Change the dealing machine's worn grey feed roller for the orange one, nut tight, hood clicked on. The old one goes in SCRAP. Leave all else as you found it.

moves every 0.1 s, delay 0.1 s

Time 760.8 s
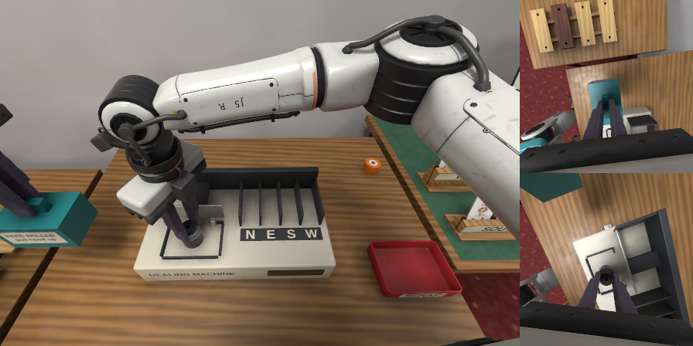C547 R466604310500600500541499591038e540526312 L410578305500600500498500600013e372516240 E489547

hold
hold
hold
hold
R500500500500525500500
R500500500500550500500e501494499
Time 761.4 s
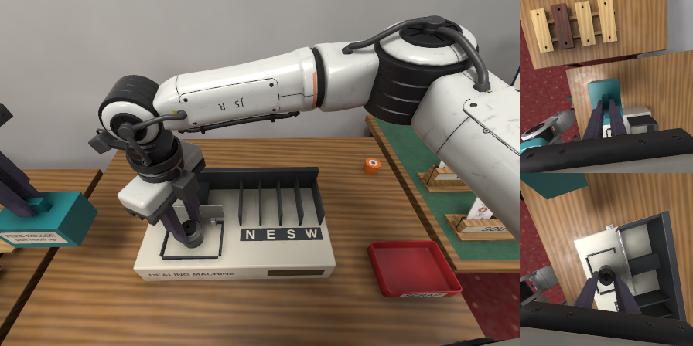C547 R466604310500600500545500589036e540526312 L410578305500600500498500600013e372516240 E489547

R500500500500558500500
R500500500500559500500
R500499500500560500500
R500500500500559501500e501492499
R500500500500559501500
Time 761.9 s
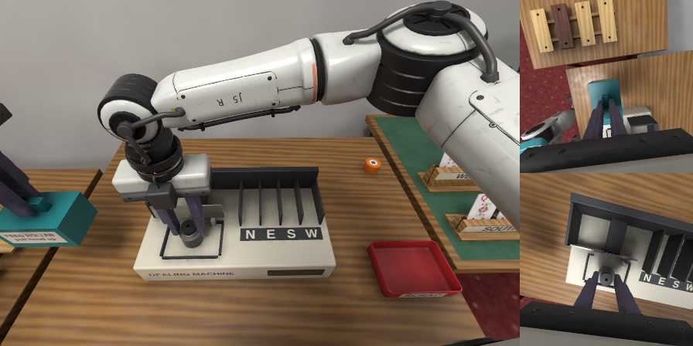C547 R466603310500600500600500499036e540523311 L410578305500600500498500600013e372516240 E489547

R500500500500559500500
R500500500499559500500
R500500500500559500500e498490497
R500500500500559500500
R500500499500559500500 L500499500
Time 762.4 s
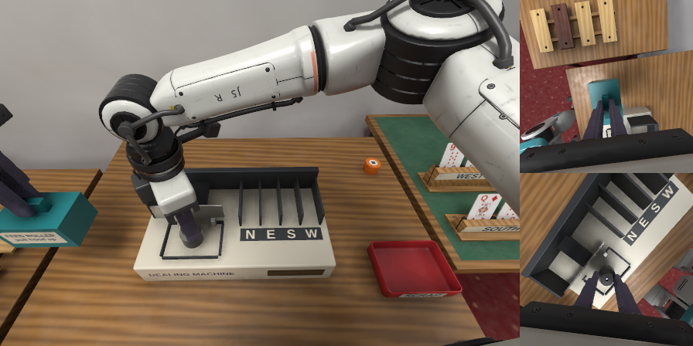C547 R466603310500600500532500405036e539518310 L410578305500600500498500600013e372516240 E489547

R500499500500559500500
R500500500500559500500
R500500500500560500500e498489496
R500500500500559500500
R500500500500559500500
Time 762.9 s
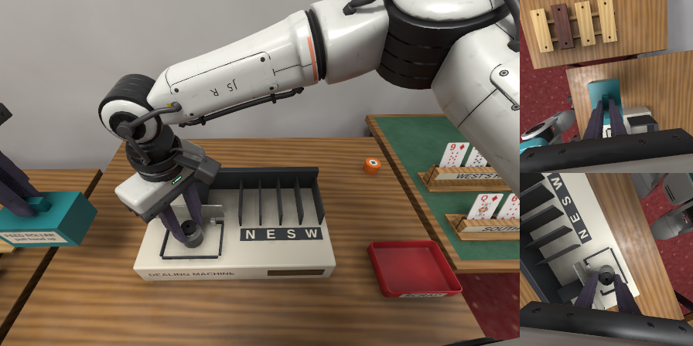C547 R466603310500600500428500430036e538513308 L410578305500600500498500600013e372516240 E489547

R500500500500559500500
R500500500500559500500e495485493
R500500500500559500500
R500499500500559500500
R500500500500559500500
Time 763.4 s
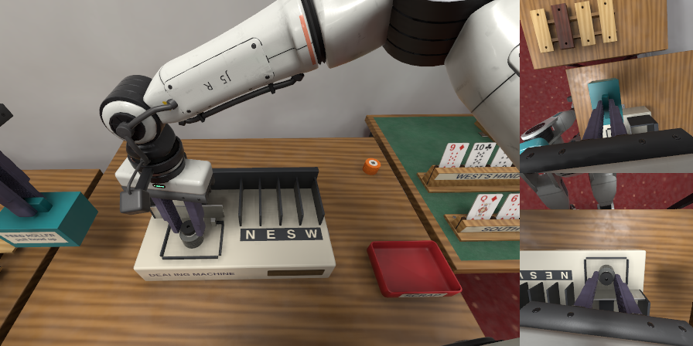C547 R466604310500600500403500524036e536507305 L410578305500600500498500600013e372516240 E489547

R500500500500559500500
R500500500500555500481
R500500500500534500500
R500500500500512500500
hold
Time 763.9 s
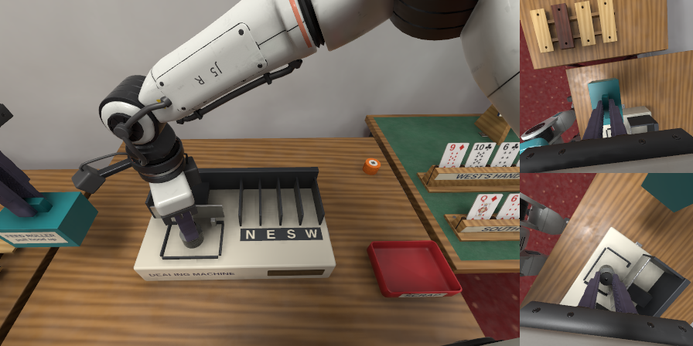C547 R466604310500600500456500590027e532501301 L410578305500600500498500600013e372516240 E489547

R500500500500495500500
R500500500500474500500
R500499500500453500500
R500499500500443500500
R500499500500441500500
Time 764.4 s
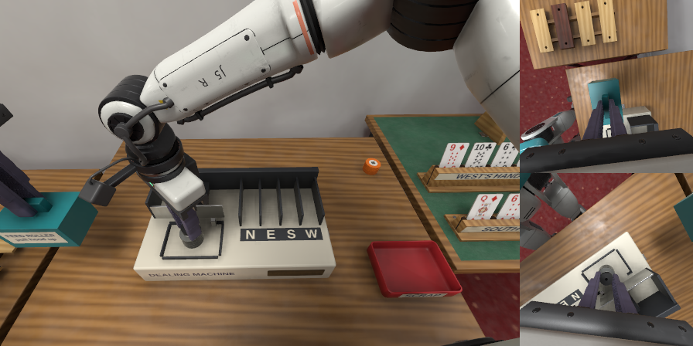C547 R466603309500600500413500549027e535505304 L410578305500600500498500600013e372516240 E489547

R500499500500441500500
R500499500500441500500
R500499500500441500500
R500499500500441500500
R500499500500441500500e504509504
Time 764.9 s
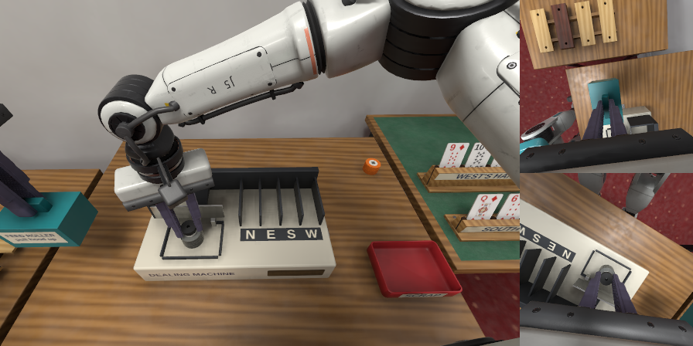C547 R466603310500600500412500452027e537511307 L410578305500600500498500600013e372516240 E489547

R500498500500441500500
R500498500500441500500
R500498500500441500500
R500498500500440500500
R500498500500440500500e503506502
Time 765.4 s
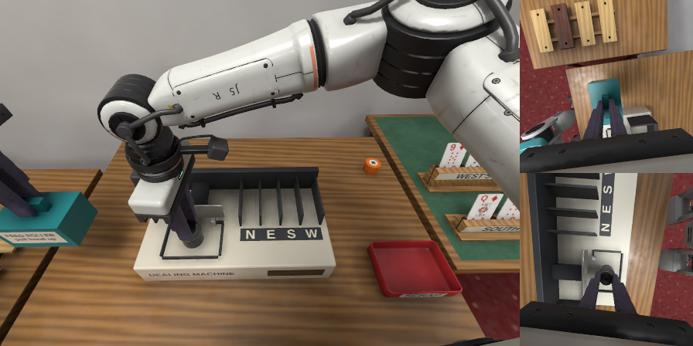C547 R466603309500600500505500400027e539517309 L410578305500600500498500600013e372516240 E489547

R500498500500441500500
R500498501500441500500
R500497501500441500500
R500497501500441500500
R500497501500441500500
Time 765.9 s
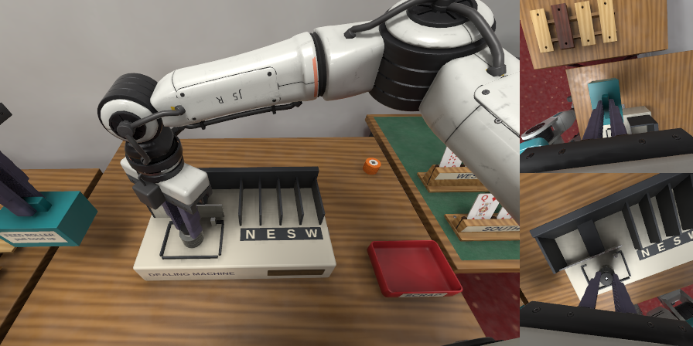C547 R466603309500600500592500462027e540521311 L410578305500600500498500600013e372516240 E489547

R500497501500441500500e501503501
R500497501500441500500
R500497501500441500500
R500497501500441500500
R500499500500445500500
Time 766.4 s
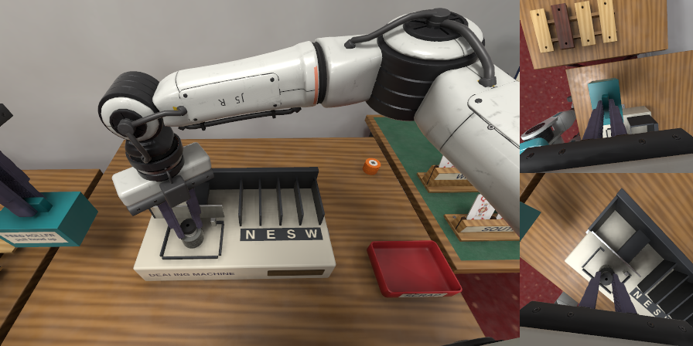C547 R466602310500600500574500567027e541525312 L410578305500600500498500600013e372516240 E489547

R500500500500466500500
R500501500500488500500
hold
hold
R502492500500502500500
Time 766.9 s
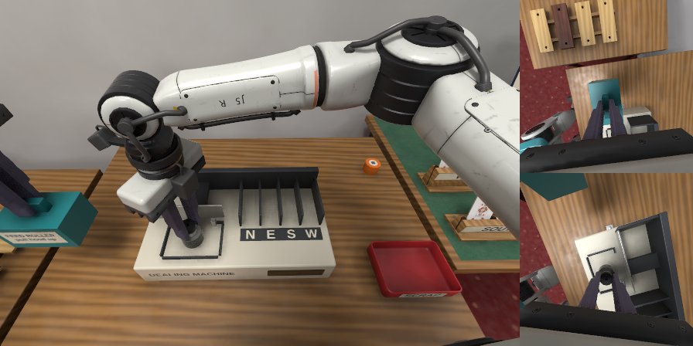C547 R466602310500600500541500591027e541526312 L410578305500600500498500600013e372516240 E489547

R504484499500505500500
R508488498500509500500
R511496496500514500500
R516502495500521500500e515494502
R521505494500526500500e517493502
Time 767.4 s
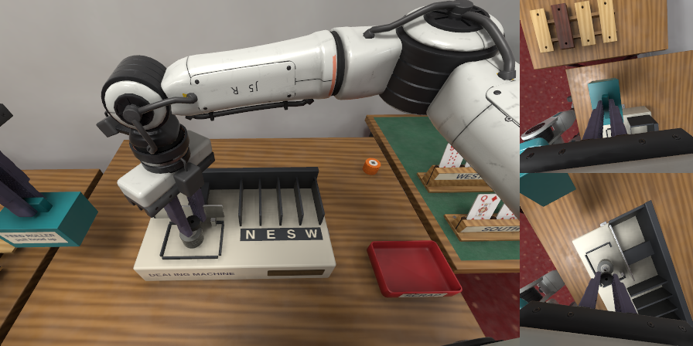C547 R471598308500600500561500580027e546522313 L410578305500600500498500600013e372516240 E489547

R524507494500529500500
R526509493499531500500
R527510493499532499500
R526510493499532499500
R523510494500529500500
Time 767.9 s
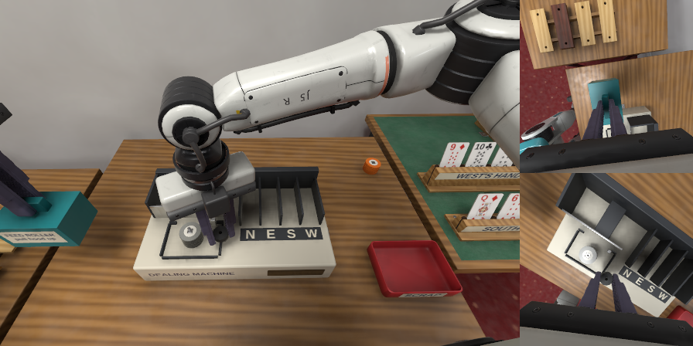C547 R484602305500600500592500538027e556521314 L410578305500600500498500600013e372516240 E489547

R520511495500525500500
R514516496500519500500
R510521497499513499500
R505518498
R502512499500502500515
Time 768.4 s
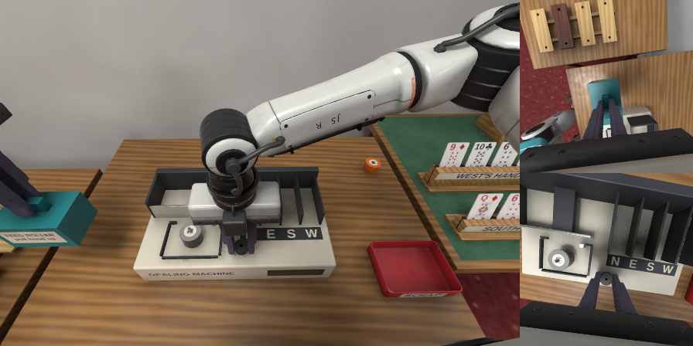C547 R492611303500600499600500502027e564524314 L410578305500600500498500600013e372516240 E489547

R500506500
hold
hold
hold
hold
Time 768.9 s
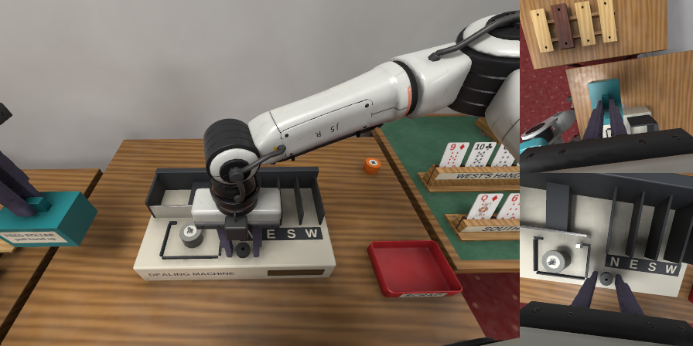C547 R493613303500600500600500501042e564526315 L410578305500600500498500600013e372516240 E489547

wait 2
R499488500
R497477501500500500518
R490475503e493486498
R481479505e484487498
R469482508
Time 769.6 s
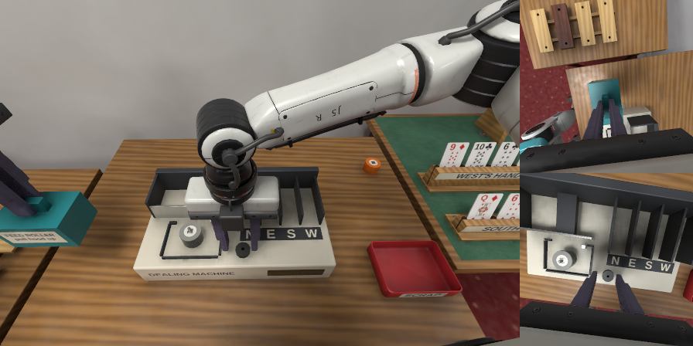C547 R489605304500600500600500501059e561520314 L410578305500600500498500600013e372516240 E489547

R462485510
R460488510
R464491509
R472501508
R481512506
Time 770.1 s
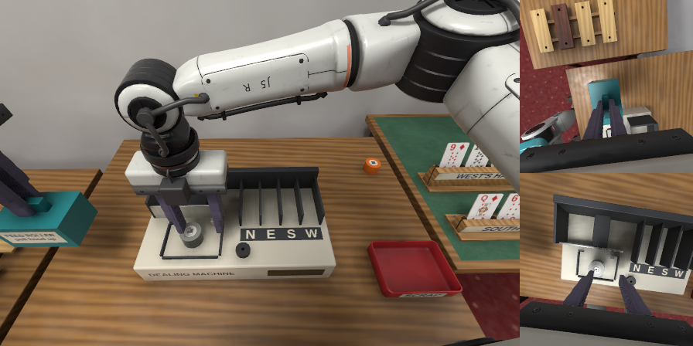C547 R470598308501600499600499501060e543521311 L410578305500600500498500600013e372516240 E489547

R490520503
R497524501
R500523501
R500519500
R500511500
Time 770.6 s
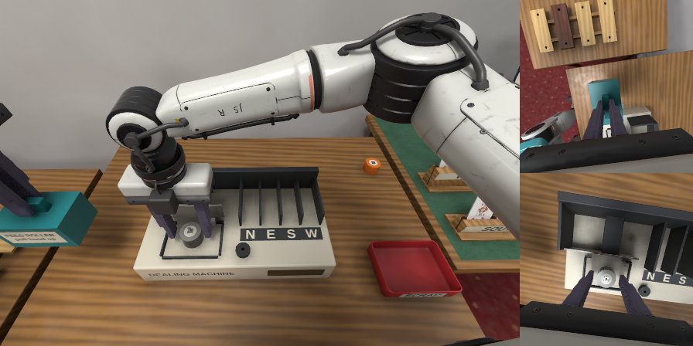C547 R466608310500600499600500501060e540526312 L410578305500600500498500600013e372516240 E489547

hold
hold
R500499500500500500476
hold
hold
